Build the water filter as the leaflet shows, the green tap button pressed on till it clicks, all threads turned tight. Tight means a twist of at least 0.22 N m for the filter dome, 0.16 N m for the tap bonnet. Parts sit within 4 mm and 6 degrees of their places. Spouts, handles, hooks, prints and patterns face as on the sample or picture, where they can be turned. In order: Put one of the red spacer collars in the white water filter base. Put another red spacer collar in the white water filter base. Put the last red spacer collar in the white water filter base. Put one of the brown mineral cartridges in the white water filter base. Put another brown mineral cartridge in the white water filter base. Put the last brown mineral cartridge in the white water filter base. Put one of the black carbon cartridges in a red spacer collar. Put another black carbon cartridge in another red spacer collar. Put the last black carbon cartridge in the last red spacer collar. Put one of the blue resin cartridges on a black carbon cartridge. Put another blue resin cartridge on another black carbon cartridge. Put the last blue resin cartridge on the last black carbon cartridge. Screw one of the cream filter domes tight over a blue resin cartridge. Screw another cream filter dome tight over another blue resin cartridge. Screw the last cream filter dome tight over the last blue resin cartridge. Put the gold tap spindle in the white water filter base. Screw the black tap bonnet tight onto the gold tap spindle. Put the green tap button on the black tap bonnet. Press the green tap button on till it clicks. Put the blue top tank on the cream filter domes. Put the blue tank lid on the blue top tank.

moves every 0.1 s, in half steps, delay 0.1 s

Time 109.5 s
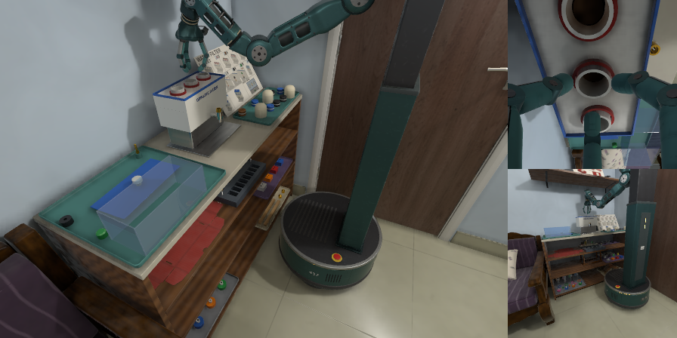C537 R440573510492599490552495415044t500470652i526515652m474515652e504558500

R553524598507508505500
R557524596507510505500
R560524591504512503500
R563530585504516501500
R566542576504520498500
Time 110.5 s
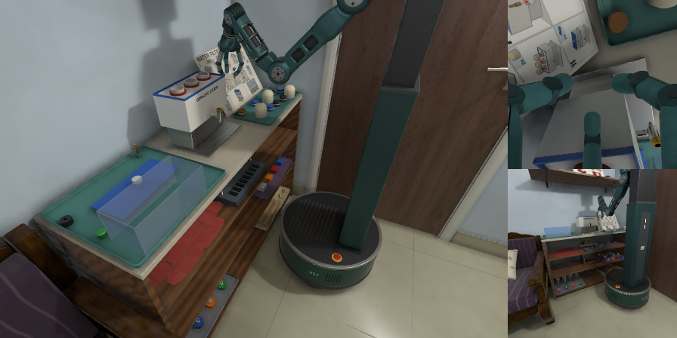C537 R471594549490599499527502404044t500470652i526515652m474515652e526582517

R542598499500522488500
R538594499501520490500
R526574499501514494500
R514550500499506496500
R506524499500502498500
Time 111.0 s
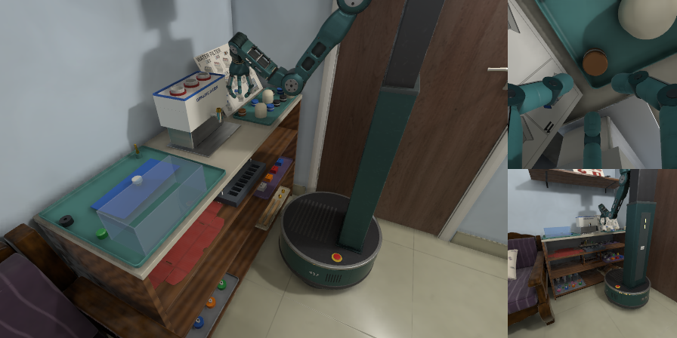C537 R482618549499600500508500400044t500470652i526515652m474515652e539592513

hold
hold
hold
hold
R500518500
R500540500
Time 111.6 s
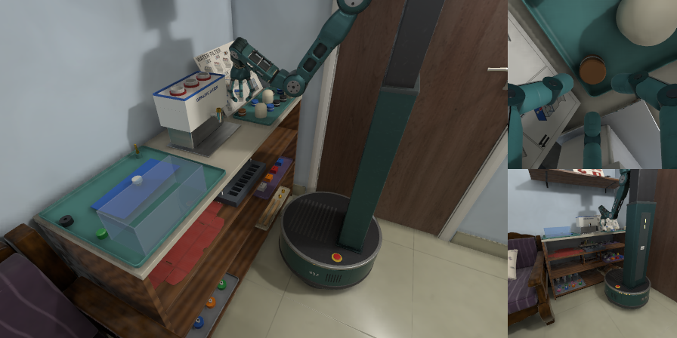C537 R483621549500600500508500400044t500470652i526515652m474515652e540592512

R502556498
R500560500
R500552500
R500538500
R500520500
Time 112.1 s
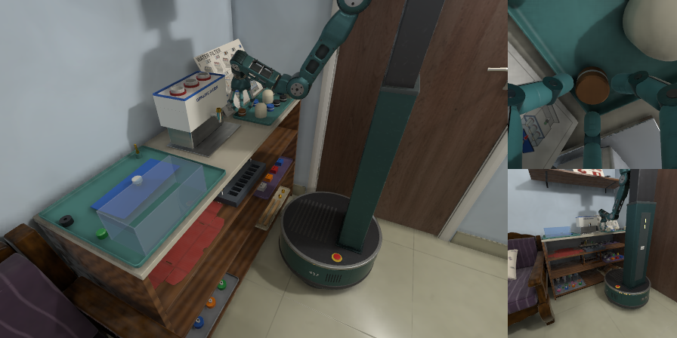C537 R483634549500600500508500400044t500470652i526515652m474515652e544594511

hold
R500500500
hold
Rt500503500i499499500m502499500
Rt500505500i497498500m504498500
Rt500505500
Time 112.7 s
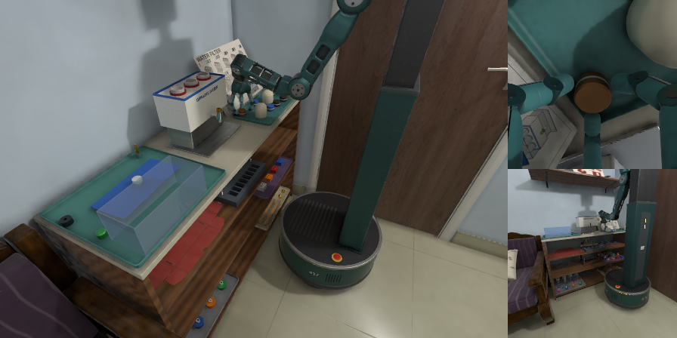C537 R483636549500600500508500400042t500471652i526515652m474515652e544595511

Rt500505500i497498500m504498500
Rt500505500i497498500m504498500
Rt500501500i497498500m504497500
Rt500503499i496498499m504497498
Rt500508496i490494496m510494495
Rt500513494i485491493m516491492
